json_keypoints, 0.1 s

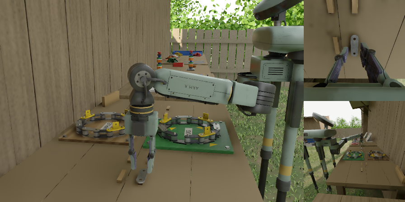R 605 492 52, 0 0 -100, -100 -1 0, 34. Base. Camera 465 1176 412, 16 -96 -25, -99 -16 0
{"arm": {"points": [605.0, 491.7, 171.9, 632.2, 492.2, 51.9, 578.1, 491.8, 51.8]}, "base": [0.0, 0.0, 0.000]}

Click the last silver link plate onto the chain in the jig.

{"arm": {"points": [605.2, 491.6, 167.9, 632.4, 492.1, 48.0, 578.2, 491.7, 47.9]}}
